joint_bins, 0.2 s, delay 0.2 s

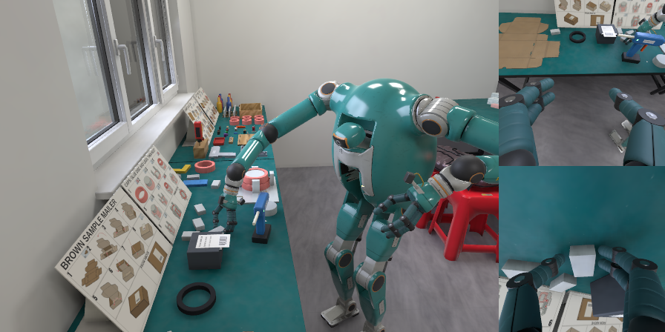R joints 60 36 -57 64 53 -56 -61, 628 -190 21, 40 9 -91, -19 98 1, 49, tips 0 -34 145, 12 32 146, -12 33 146. L joints -20 74 27 125 95 -47 71, 394 371 268, 64 -45 -63, -57 -82 1, 82, tips 0 50 146, 12 -49 147, -12 -49 147. Torso joints 480. Base. Camera 1072 860 761, -45 -80 -39, -86 50 -4

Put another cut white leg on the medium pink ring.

128 128 128 128 128 128 128 79 128 129 128 128 127 128 128 127 128 128 128 128 128 128 128 128 167 128 128 128 128 128 128 128 128 128 128 128 128 128
